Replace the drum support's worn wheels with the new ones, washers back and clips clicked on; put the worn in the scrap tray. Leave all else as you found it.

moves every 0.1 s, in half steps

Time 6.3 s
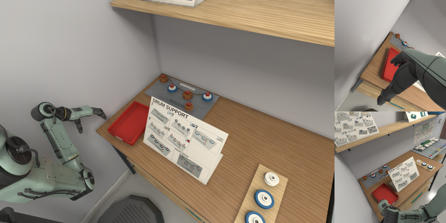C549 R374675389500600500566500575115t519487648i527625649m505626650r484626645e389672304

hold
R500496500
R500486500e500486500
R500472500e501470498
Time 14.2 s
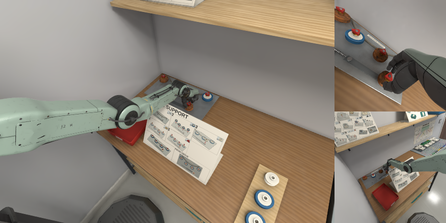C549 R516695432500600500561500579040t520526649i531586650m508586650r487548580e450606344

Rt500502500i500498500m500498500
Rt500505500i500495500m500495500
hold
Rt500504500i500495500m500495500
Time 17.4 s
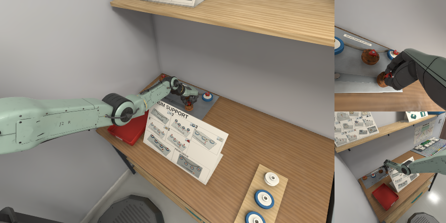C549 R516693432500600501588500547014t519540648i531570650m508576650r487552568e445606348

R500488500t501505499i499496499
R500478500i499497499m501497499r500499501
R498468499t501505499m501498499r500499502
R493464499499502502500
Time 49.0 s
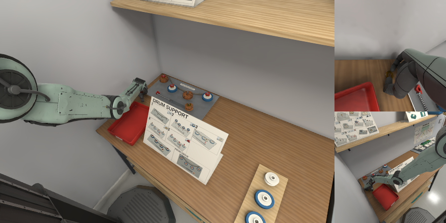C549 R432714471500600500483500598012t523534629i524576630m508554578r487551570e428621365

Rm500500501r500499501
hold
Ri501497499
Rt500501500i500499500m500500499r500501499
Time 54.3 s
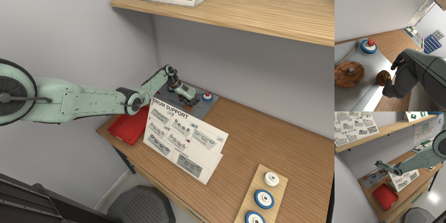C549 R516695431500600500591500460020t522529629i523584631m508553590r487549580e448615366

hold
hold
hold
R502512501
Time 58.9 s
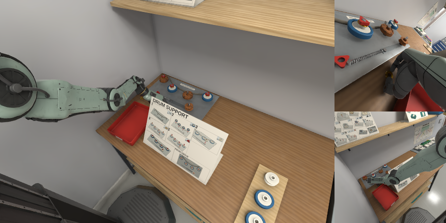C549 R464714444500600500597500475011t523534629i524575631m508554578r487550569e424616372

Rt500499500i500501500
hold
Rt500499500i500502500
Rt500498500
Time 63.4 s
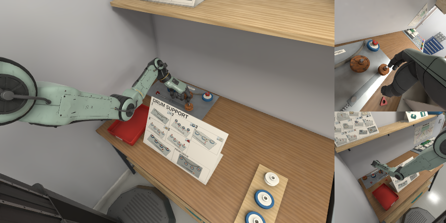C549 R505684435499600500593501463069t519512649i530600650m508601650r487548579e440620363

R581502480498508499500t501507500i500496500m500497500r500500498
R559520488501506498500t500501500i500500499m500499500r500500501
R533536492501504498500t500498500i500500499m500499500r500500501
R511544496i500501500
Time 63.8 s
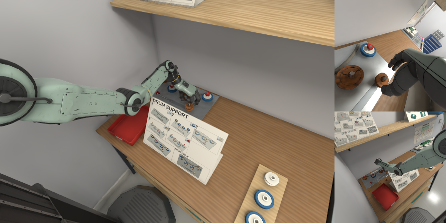C549 R516690432499600500591501459066t520514649i530599649m508600650r487548580e448615366

R500548500
R499548502
R500544500
R500538500
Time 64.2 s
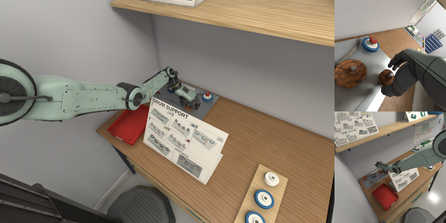C549 R516700432499600500591500459067t519513649i530599650m508600650r487548580e450611369

R498524499
hold
hold
R500500500
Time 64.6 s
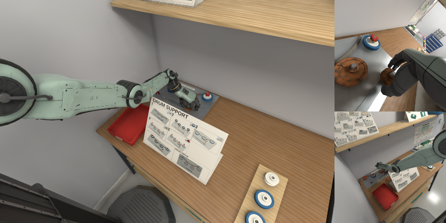C549 R516702432500600500591500459067t519513649i530599650m508600650r487548580e450609371

hold
Rt500501500
Rt500504500i500496500m500496500
Rt500505500i500495500m500495500
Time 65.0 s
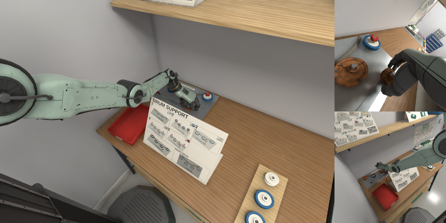C549 R516702432500600500591500459065t520514649i530598650m508599650r487548580e450609371

Rt500505500i500495500m500495500
Rt500504500i500495500m500495500
Rt500504500i500495500m500495500
Rt500504500i500495500m500495500
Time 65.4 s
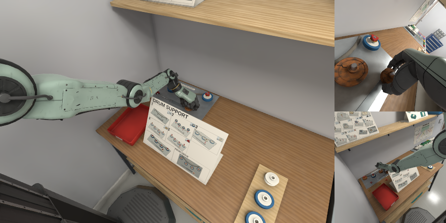C549 R516702432500600500591500459052t520520649i530591650m508591650r487548580e450609371

Rt500504500i500495500m500495500
Rt500499500i501500500m500495500
Rt500499500i500499500m501500500
Rt500506499i500496499m500498499r500500499
Rt501513498i499493499m500495498r500500496
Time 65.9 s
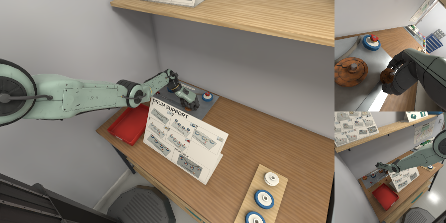C549 R516702432500600500591500459049t520520649i531589650m508589650r487548580e450609371

Rt501516498i499492499m500493498
R500490500m500493498r500500496
R500474500t501515498i499491499m500492499r500500497
R500462500m500492498r500500497
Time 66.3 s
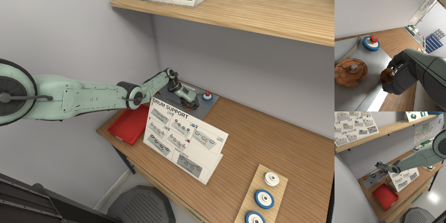C549 R516700432500600500591500459047t520522649i531589650m508588650r487548575e449611369

R500456500i499491498r500500497
R500454500r500501497
R500452500r500501497
R492454501500498500500
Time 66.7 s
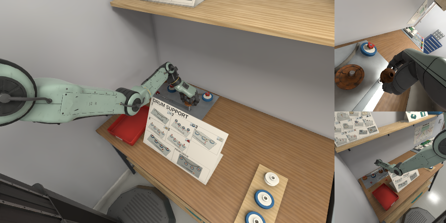C549 R516690432500600500591500459046t520522649i531588650m508587650r487549571e447615365

R482456500498492499500r500501497
R461466495498484499500
R437478493500478500500
R420490491499472502500r499502499
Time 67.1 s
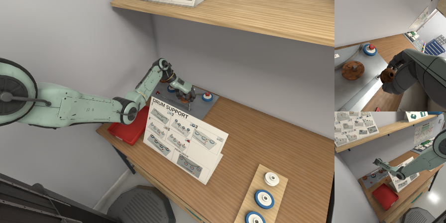C549 R508682431500600500595500470046t520522649i531588650m508587650r487550568e441623358

R411498489499468502500
R406502489500466500500
R406504489500464500500
R406506489499464502500
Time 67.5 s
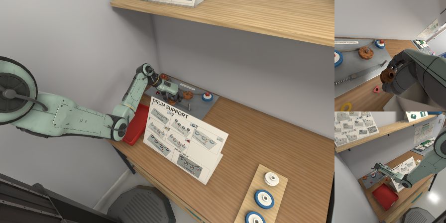C549 R490681429501600500600499491046t520522649i531588650m508587650r486552567e429632345

R406506489499466502500
R406506489500466503500
R406506489500466503500
R404506488502464501500
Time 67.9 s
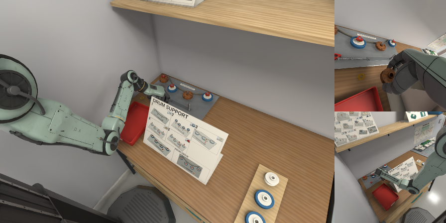C549 R467682426500600500598500521046t520522649i531588650m508587650r486552567e421637332

R406504486502464501500
R406504486499466502500
R407506488499466502500
R407508488500466503500
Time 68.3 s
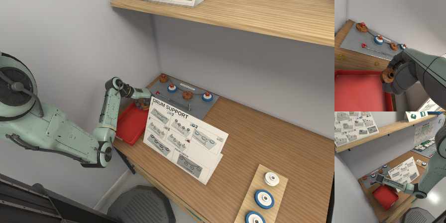C549 R446683423501600500589499546046t520522649i531588650m508587650r486552567e417640321

R407506488500466503500
R406506486500464503500
R406510486500464503500
R413518487499468502500
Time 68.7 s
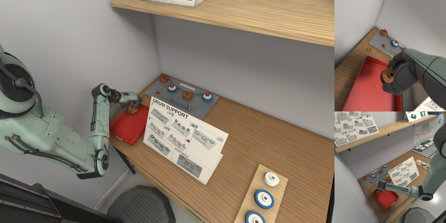C549 R425684420500600500573500568046t520522649i531588650m508587650r486552567e415641312

R424526489499472502500
R446534492500480503500
R474534496500490503500
R491528498
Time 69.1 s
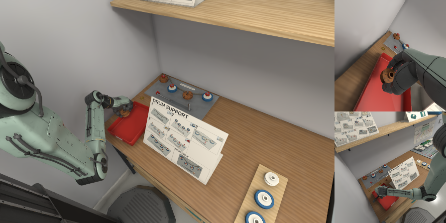C549 R413691419501600500562500579046t520522649i531588650m508587650r486552567e415641308

hold
hold
R500500500
hold
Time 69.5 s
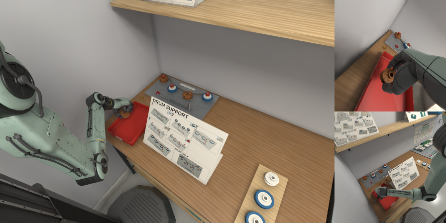C549 R413693419500600500562500579046t520522649i531588650m508587650r486552567e415641308

R500506500
R502520501
R503534500
R501542498
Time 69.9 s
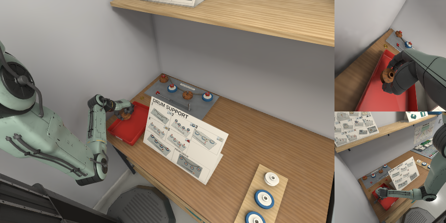C549 R413698419500600499562501579046t520522649i531588650m508587650r486552567e415641308

R498544499
R498538499
R500526500
hold
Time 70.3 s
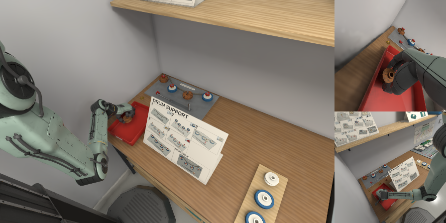C549 R413705419500600499562501579046t520522649i531588650m508587649r486552567e415641308

R500502500
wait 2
Rt500509499i499496500m500497500
Rt500501500i500499500m500499500
Rt500499500i500501500m500501500
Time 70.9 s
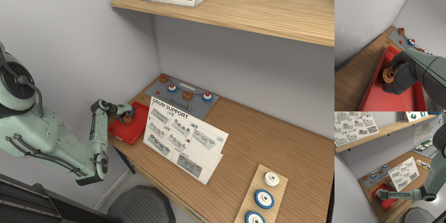C549 R413705419500600500562500579047t520522649i531588650m508588650r486552567e415641308

hold
Rt500499500i500501500m500501500
Ri500501500m500501500
Rt500496500i500505500m500505500
Rt500493500i500508500m500509500r500498505
Ri500508500m500509500r501496508
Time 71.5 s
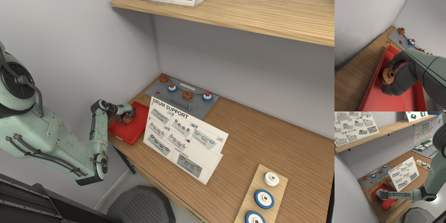C549 R413706418500600500562500579062t519515649i531596650m508596650r486550570e415641308

Rr501497508
Rr500499507
hold
Rr500500503
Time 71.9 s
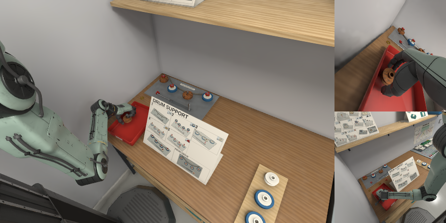C549 R413705419500600500562500579067t519513649i531599650m508599650r486548578e415641308

hold
R500492500
R500476500
R500462500
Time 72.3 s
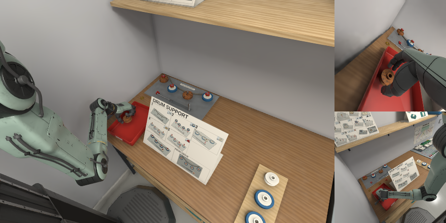C549 R413703419500600500562500579068t519512649i531599650m508599650r487548580e415641308

R500452500
R508444499500500500500
R525434498
R541428496500504500500
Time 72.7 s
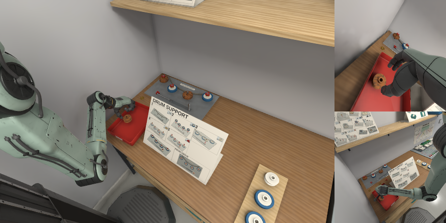C549 R417688418500600500562500578068t519512649i531599650m508599650r487548580e416641307

R554424496500506500500
R563420494498506499500
R569420491500506497500
R571424488501506498500
